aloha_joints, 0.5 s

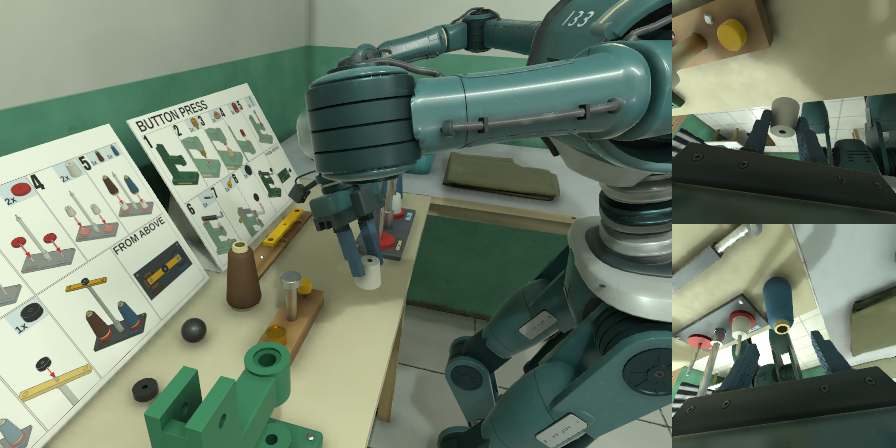R joints 94 56 -106 93 -68 95 -131, 393 -297 145, -45 11 -89, -25 -97 0, 70. L joints 84 35 -104 103 -80 94 -138, 348 166 90, -41 20 -89, -44 -90 0, 34. Torso joints 415. Base. Camera 236 730 445, 25 -86 -45, -96 -29 3
[1.472, 0.603, -1.813, 1.792, -1.402, 1.644, -2.411, 0.31, 1.639, 0.986, -1.852, 1.624, -1.181, 1.657, -2.281, 0.64, 0.415, 0.000, 0.000, 0.000]

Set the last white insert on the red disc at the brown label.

[1.494, 0.435, -1.730, 1.670, -1.233, 1.599, -2.048, 0.27, 1.637, 0.985, -1.853, 1.624, -1.182, 1.654, -2.282, 0.64, 0.416, 0.000, 0.000, 0.000]
